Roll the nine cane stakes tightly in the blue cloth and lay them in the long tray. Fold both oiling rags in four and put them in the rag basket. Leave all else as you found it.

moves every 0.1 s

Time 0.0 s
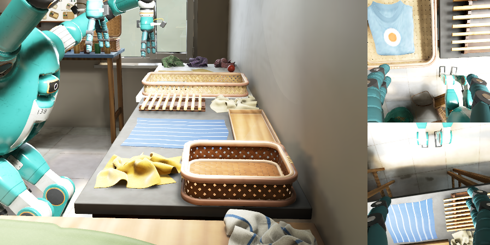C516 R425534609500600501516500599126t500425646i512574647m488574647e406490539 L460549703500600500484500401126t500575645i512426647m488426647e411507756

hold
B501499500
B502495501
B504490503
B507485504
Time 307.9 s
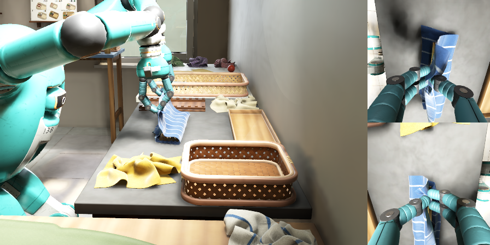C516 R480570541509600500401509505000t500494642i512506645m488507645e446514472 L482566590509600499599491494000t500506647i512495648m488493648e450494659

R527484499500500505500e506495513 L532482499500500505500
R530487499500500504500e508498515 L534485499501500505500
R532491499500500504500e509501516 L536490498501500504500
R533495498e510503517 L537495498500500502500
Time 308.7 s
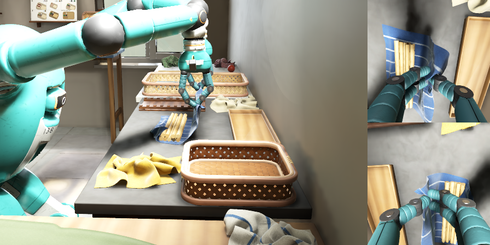C516 R508567540505600500400505505000t500494642i512506645m488507645e453515486 L513563588504600500600496494000t500506647i512495648m488493648e459502644

R529515498499500495500 L532516498500500495500
R525517499499500495500 L527519499500500495500
R523519500500500495500 L524522499500500495500
R520521499500500495500 L522523499500500495500
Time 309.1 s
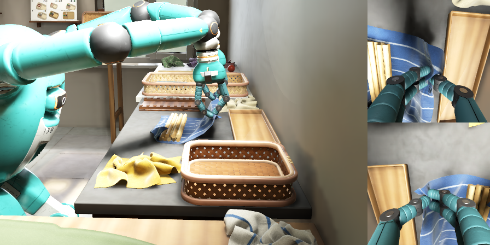C516 R518574539511599499401511505000t500494642i512506645m488507645e456520490 L524570588510599500599490494000t500506647i512495648m488493648e463508638

R516520499500500496500 L518523499500500495500
R512518500500500496500 L513521499499500496500
R509517500500500495500e501505499 L510520500499500496500
R507517499500500496500 L508518500500500496500
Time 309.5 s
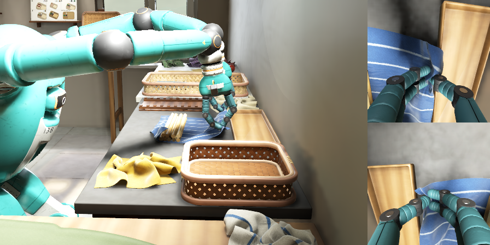C516 R525584539518598499402518505000t500494642i512506645m488507645e457524491 L531581587517598499598483494000t500506647i512495648m488493648e465514636

R505514499500500497500 L505516500500500496500
R503513500500500497500 L503514500
R501510500 L501510500
R500507500 L499506500500500499500
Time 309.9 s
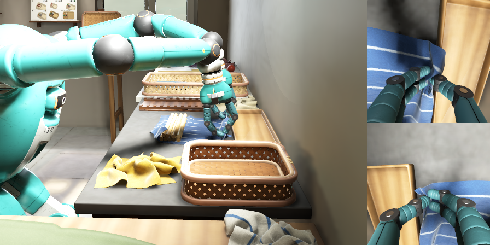C516 R526589539521598499402521505000t500494642i512506645m488507645e458527491 L532586587520598499598480494000t500506647i512495648m488493648e466517636

R499504500 L499503500
R498503500 L499501500
hold
hold
L500500500
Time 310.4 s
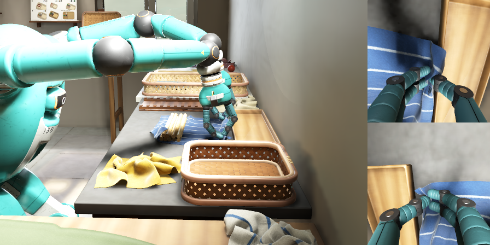C516 R525590539521598499402521505000t500494642i512506645m488507645e457528490 L532587587521598499598479494000t500506647i512495648m488493648e465517637

hold
hold
hold
hold
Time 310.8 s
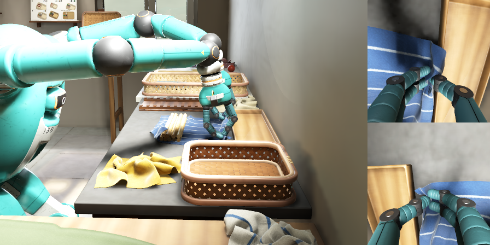C516 R525590539521598499402521505000t500494642i512506645m488507645e457527490 L532587587521598499598479494000t500506647i512495648m488493648e465517637

Lt500480489i500515492
Rt500506498i500495498m500494498 Lt500487493i500509495m500512494
Rt500499501i500501500m500501500 Lt500498497i500500498m500502497
Rt500494503i500505502m500504502 Lt500505499i500495499m500496498
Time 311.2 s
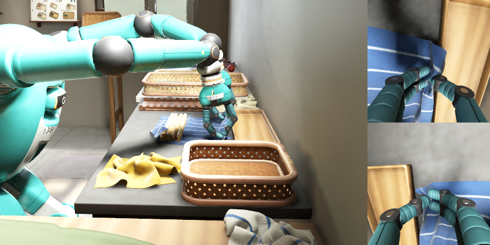C516 R526590539521598499402521505000t500494643i512507645m488508645e457527490 L532587587521598499598479494000t500507646i512494647m488493647e465517637

Rt500493503i500505502m500504501 Lt500506499i500494499
Lt500506500i500494500m500495500
Rt500498501 Lt500503500i500497500m500497500
Lm500499500
Rt500498500i500503500m500503500 Lt500502500i500498500m500498500
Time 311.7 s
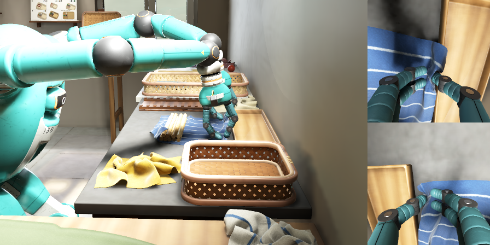C516 R525590539521598499402521505006t500488646i512511647m488511646e457527490 L532587587521598499598479494007t500513645i512488646m488488646e465517637

L499499500
R499499500t500496500i500504500m500504500 L499498500t500504500i500496500m500496500
R499494500500500501500 L499495500500500501500
R499489500500500502500t500496500i500503500m500504500 L498491500500500502500t500503500i500496500m500496500
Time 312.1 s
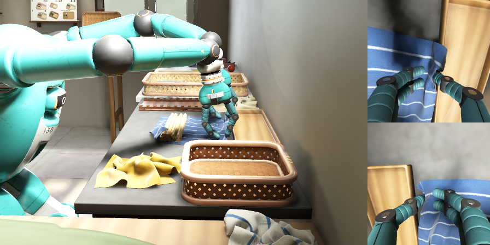C516 R525588539520598499402520505014t500484646i512515647m488515646e457527490 L531585587520598499598480494014t500516645i512485646m488485646e465516637

R498483501500500503500 L497485500500500503500t500502500
R495480501500500504500t500497500i500503500m500503500 L495482501500500504500t500503500i500497500m500497500
R490480503500500504500 L489483501500500504500
R482483506500500503500t500498500i500503500m500502500 L481486502500500504500t500503500i500498500m500498500e494484508
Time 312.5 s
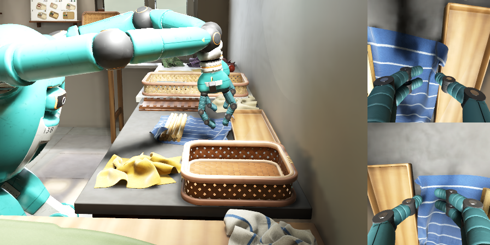C516 R522580540514599499401514505020t500481646i512518647m488518646e457524491 L527578588514599499599486494020t500519645i512482646m488482646e464513638

R472488509500500503500e495488491 L471489504501500503500m500498500e490480517
R463492512500500503500t500498500i500502500m500502500e493488488 L463492506501500503500t500502500i500498500m500498500
R459493514500500503500m500502500 L459493506500500503500m500498500
R458494514500500503500t500498500i500502500m500503500 L458494506500500503500t500502500i500498500m500498500
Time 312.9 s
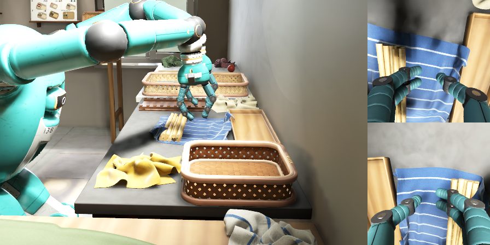C516 R508576545511599499401511505023t500479646i512520647m488520646e455519487 L513575590511599499599489494024t500521645i512480646m488480647e460505647

R460494513500500503500t500498500m500502500 L459495506500500503500i500498500
R464495512501500503500i500502500 L463495505500500503500m500498500
R473496509e497492498 L473496504m500499500
R483498506500500502500e498495499 L483498502
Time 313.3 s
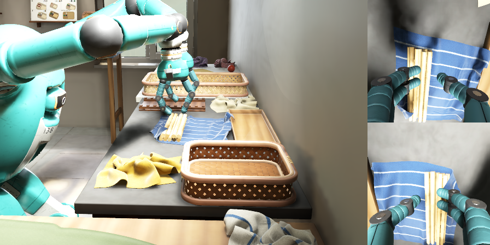C516 R491574550508600500400508505027t500477646i512522647m488522646e453516484 L497573592508600499599492494027t500523645i512478647m488478647e456500655

R492499503e500497502 L492499501
L498500501500500501500
L500500500
hold
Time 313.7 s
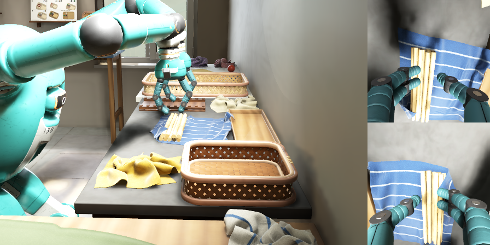C516 R490574551507600500400507505027t500477646i512522647m488522646e452515484 L495573593507600499600493494027t500523645i512478647m488478647e455500656

R500500500t500501500i500499500 L499500500t500499500i500501500m500501500
R497502503500501498500 L496502500500500499500
R492504507500501496500 L492504500500501497500i500500501
R486506512500501494500t500505498i500496499m500496499 L486506500500501494500t500495499i500503499m500504499
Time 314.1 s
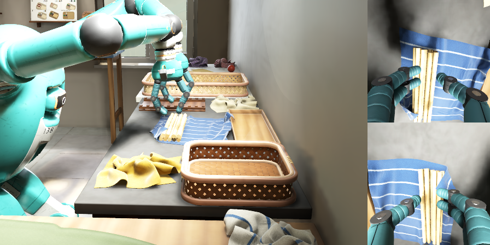C516 R488575553511599500401511506026t500478646i512521647m488521646e452515484 L493574593510599499599490493026t500522645i512479647m488479647e454499657

R481508517500502492500t500505500i500496500m500496500 L480508500500501491500t500496500i500504500m500504500
R478509519500502490500t500504500i500496500m500496500 L477509500500502490500t500497499i500504499m500503499
R478510519500502490500t500501500i500499500m500499500 L477510500500503490500t500493498i500507499m500506499e492491505
R481511517500502491500t500507497i500494498m500494498 L479510500500502491500t500500501i500501500m500500501
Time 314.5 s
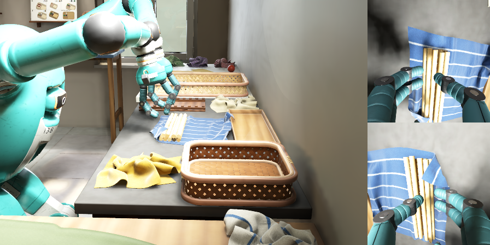C516 R479579561525597499404525509018t500483645i512517646m488518646e454515487 L483578593525597499596475490014t500516644i512484646m488484646e451496661

R484511515500501492500t500502500i500499500m500499500 L483511500500501493500t500496499i500503499m500503499
R491512510500501494500t500505499i500496499m500497499 L490513500500501495500t500500502i500501501m500502501
R497513505500501497500t500499502i500499501m500499501 L496514500500501497500t500496499i500503499m500503499
R501514501500500498500t500503499i500497499m500498499 L500514500500500498500t500491497i500507498m500507498
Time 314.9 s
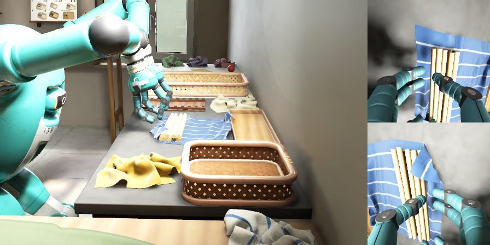C516 R476584565532595498406532511011t500486645i512514646m488515646e456516492 L480584593532595498594468489010t500514645i512486646m488486646e451496660

R502513500t500509497i500493498m500493498 L502513500500500498500t500497499i500502499m500502499
R501512499500500499500t500501500i500499500m500500501 L502512500t500503501i500498501m500499501
R501511499500500499500t500496502i500502502m500501502 L501510500
R501509500i500504502 L500509499t500504502
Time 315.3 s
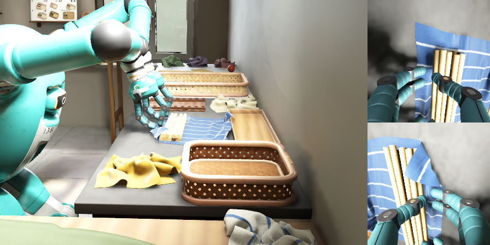C516 R476590564534594498406534510008t500488645i512513646m488514646e457519492 L481589593534594498594466489010t500514645i512486646m488487646e453499659

R500507500 L500507499i500499501
R500505500i500501500 L500505500e501500498
R500504500 L500504501e500499498
hold
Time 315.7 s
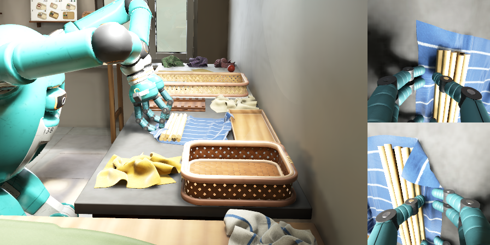C516 R476591565534594498407534510011t500485646i512513646m488513647e457520492 L480591593534594498593466489011t500514645i512486647m488487646e454499658

Lt500501500
R501501500m500501500 L501501500
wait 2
Lm500499501
Ri500502501
R500502500500500501500t500498500i500503501m500503501 L500502500500500501500t500502500i500498500m500497501
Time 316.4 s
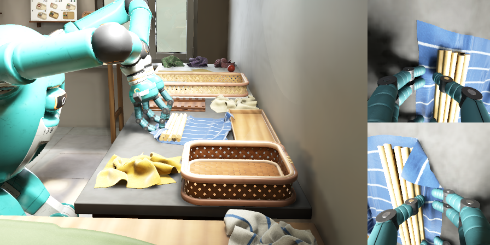C516 R476592565534594498406534510011t500485646i512513646m488513646e457521492 L480591593534594498594466489011t500515645i512486647m488487646e454499658

R499502500500500503500 L500502500500500503500
R498502500500500505500t500497500i500505501m500505501e500499501 L499502500500500505500t500504500i500496500m500494500
R497502500500500507500i500506501m500506501e500500501 L497502501500500506500i500495501m500494501
R496502501501500507500t500497500i500508501m500508501 L496502501500500507500t500505501i500494501m500492501
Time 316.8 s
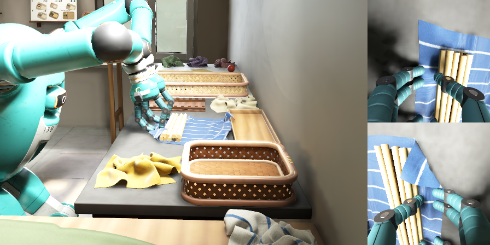C516 R476592565528596498404528510014t500483646i512514646m488514646e457520492 L480591593528596498595472489015t500518645i512485646m488485646e454500659

R495503501501500507500i500508501m500508501 L496502501501500508500i500494501m500492502
R496502500500500507500t500497500i500510502m500510502 L496502501501500507500t500505501i500491502m500490502
R496503500500500508500i500510502 L495503500500500507500t500504500i500492501m500490501
R495504500500500507500t500497500i500510502m500510502 L495503501500500507500t500505500i500490501m500489502
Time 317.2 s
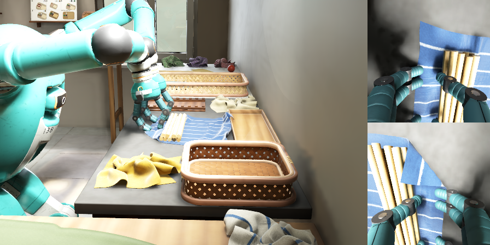C516 R474592565517598499402517511022t500480646i512519646m488519646e457521492 L478591593518598499598482489022t500522646i512482646m488482646e455501659

R495504500500500507500i500510502 L496503501501500507500m500489502
R495504500500500507500t500499500i500509502 L496503501501500507500t500502500i500492502m500491502
R494504500500500506500 L493504501500500506500
R491504500500499504500t500502500i500501501m500501501 L492503501500500504500t500498500i500499501m500498501
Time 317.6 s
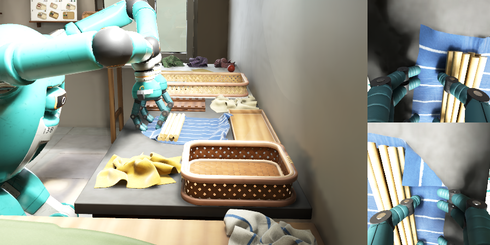C516 R472592565508600500401508511027t500478646i512522646m488522646e457523492 L476591593508600499599492489028t500524645i512478646m488478646e455502659

R490504501t500505499i500498500m500498500 L490503502501500503500m500500501
R490504501500500501500t500503500 L489503502t500493498i500504499m500504499
R491504501500500501500t500504499i500499500m500499500 L491503501500500501500t500488496i500508498m500508498
R493503500t500508497i500496499m500496499e500498502 L494502501t500484494i500511497m500511497
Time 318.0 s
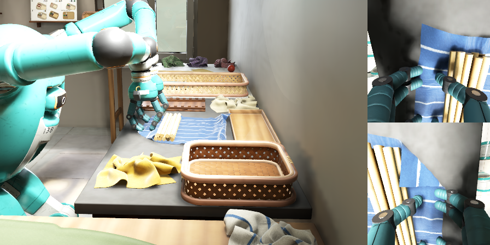C516 R468592566506600500401506511018t500482645i512517645m488517645e457523492 L472592594506600500599494489017t500517644i512483645m488484645e455502660

Rt500501499i500502501m500502501 L497501501t500502502i500497502m500497502
Rt500497501i500502502m500503502 L499501500t500500501i500500501m500500501
R499502500i500504503 Lt500509504i500494503m500494503
Rm500505503 Lm500494503
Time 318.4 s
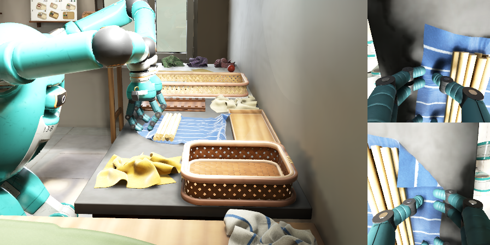C516 R467592566506600500401506511016t500482645i512515645m488515645e457522492 L471592594506600500599494489010t500514644i512487645m488487645e455502660

Ri500505503 Li500493503m500493503
R500503500500500501500i500506503m500506503 L501502500m500493503
R502503500t500501500m500505503 L502502500500500501500
R503503499m500505502 L503502500i500494502m500494502
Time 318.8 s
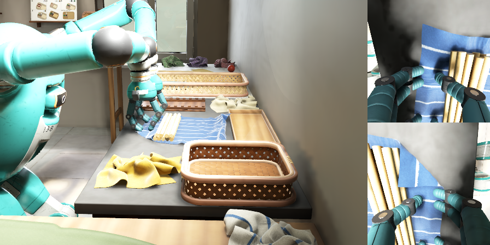C516 R467592566505600500401505511018t500481645i512516646m488516646e457522492 L471591594505600500599495489018t500519645i512484646m488484646e455502660

R505504499499500501500i500502501m500502501 L504503500500500501500i500497501m500497501
R506504499t500501500m500501501 L505503500t500496499i500502500m500502500
R506504499500500501500t500503500i500497500m500497500 L506503500500500501500t500497500i500503500
Rt500504499i500496499m500496499 L505503500t500497499i500503499m500503499
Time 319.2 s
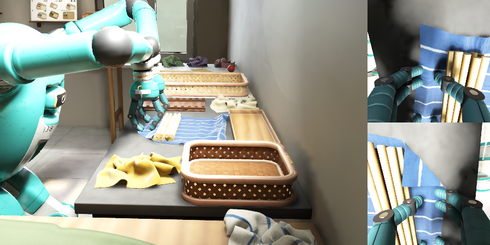C516 R469592566503600500401503511018t500483645i512517647m488517647e457523492 L473591594503600499599497489016t500517645i512483646m488484646e455503660

R504504499t500503500i500496500m500496500 L504503500t500493497i500506498m500506498
R503504499500500500500t500503499i500497499m500497499 L503503500500500500500t500500501i500499500m500499500
R503504500t500508497i500494498m500494498 Lt500497499i500502500m500502500
Rt500514494i500489496m500489496 L502502500500500501500t500501502i500499502m500500502
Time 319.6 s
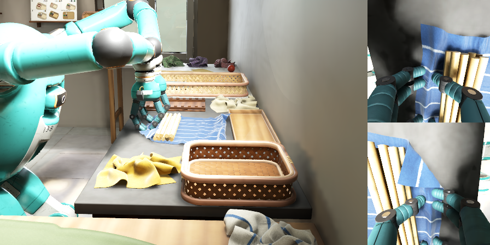C516 R470592565503600500401502511007t500488644i512512645m488512645e457523492 L474592593503600499599497489010t500514644i512487645m488487645e456503659

R502503499500500500500t500514493i500489496m500489496 L502502500t500497501i500501502m500501502
R502502499500500501500t500510495 L502502500i500502501m500502501
Rt500507497i500494498m500493498 L502503500t500496501i500503501m500503501
Lt500495500i500504500m500504500
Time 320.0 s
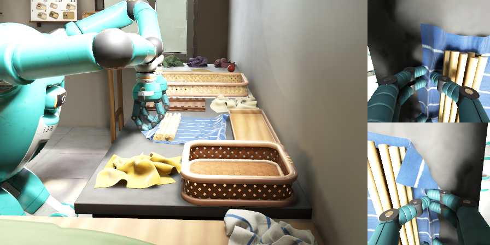C516 R470593565502600501401501511000t500495641i512506643m488507643e457524492 L474592593502600499599498489005t500511645i512489646m488489646e456503659

R501501500t500507497 Lt500495500m500504501
Rt500508497i500494498m500493498 Lt500495500i500504501m500504501
Lt500495500i500504501m500504501
Lt500499500m500505500
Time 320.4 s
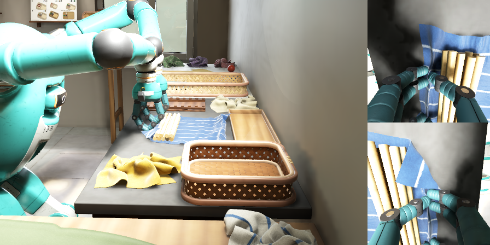C516 R470593565502600501401502511000t500496642i512505644m488507644e457524492 L474591593502600499599498489000t500508647i512491647m488493647e456503659

Rt500509496i500493497m500492497 Li500506500m500506500
Lt500493497i500504498m500504498
Rm500491497 Lt500486494i500508496m500508496
Lt500480490i500513493m500513493
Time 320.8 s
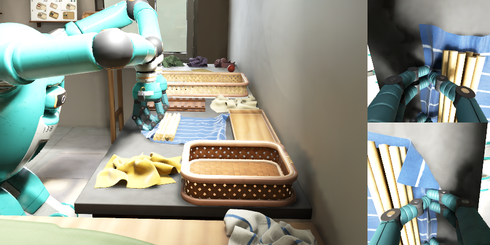C516 R470593565502600501401502511000t500496642i512505644m488507644e457524492 L474591593502600499599498489000t500508647i512492647m488494647e456503659

Lt500479489i500515493m500514493
hold
hold
R501500500t500509496 L501502501501500501500
